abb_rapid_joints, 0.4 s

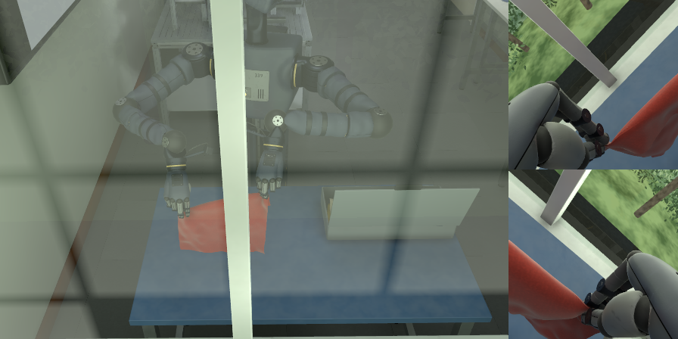R joints 73 32 -75 94 52 -68 41, 612 -72 216, 0 0 -100, 93 37 0, 0, tips 13 40 125, 20 49 125, 3 50 125, -10 43 56, -22 42 51. L joints 84 47 -81 119 53 -86 74, 531 157 278, 0 0 -100, -100 -5 0, 0, tips 12 -40 124, 23 -45 124, 7 -50 126, -10 -43 56, -22 -42 51. Torso joints 761. Base. Camera 1681 477 1272, -76 -23 -60, -28 96 -2
T_ROB_R: MoveAbsJ [72.6,31.8,-74.7,94.2,52.5,-67.7,40.9], vmax, fine, tool0;
T_ROB_R: g_MoveTo 0.0;
T_ROB_R: Set_thumb [12.5,40.2,125.3];
T_ROB_R: Set_index [20.4,49.2,125.1];
T_ROB_R: Set_middle [3.4,50.2,125.1];
T_ROB_R: Set_ring [-9.7,42.5,55.9];
T_ROB_R: Set_little [-21.9,41.7,51.0];
T_ROB_L: MoveAbsJ [84.2,46.8,-81.0,118.6,53.4,-85.8,73.7], vmax, fine, tool0;
T_ROB_L: g_MoveTo 0.0;
T_ROB_L: Set_thumb [12.4,-40.0,124.5];
T_ROB_L: Set_index [22.7,-45.2,123.9];
T_ROB_L: Set_middle [7.3,-49.6,126.4];
T_ROB_L: Set_ring [-10.0,-43.0,55.8];
T_ROB_L: Set_little [-21.9,-41.8,51.0];
Set_torso [761.4];
Set_base [0.0,0.0,0.0];

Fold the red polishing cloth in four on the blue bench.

T_ROB_R: MoveAbsJ [72.5,27.3,-75.2,85.0,52.8,-64.2,37.1], vmax, fine, tool0;
T_ROB_R: Set_thumb [18.2,73.1,110.1];
T_ROB_R: Set_index [19.4,34.1,118.1];
T_ROB_R: Set_middle [5.1,37.7,117.9];
T_ROB_R: Set_ring [-10.6,42.4,55.9];
T_ROB_R: Set_little [-21.5,41.7,51.0];
T_ROB_L: MoveAbsJ [83.6,46.1,-83.5,112.2,52.0,-80.4,70.6], vmax, fine, tool0;
T_ROB_L: Set_thumb [18.5,-70.0,110.3];
T_ROB_L: Set_index [18.6,-33.3,118.2];
T_ROB_L: Set_middle [4.3,-34.2,117.4];
T_ROB_L: Set_ring [-10.1,-43.3,55.7];
T_ROB_L: Set_little [-21.5,-41.8,51.0];
Set_torso [760.1];
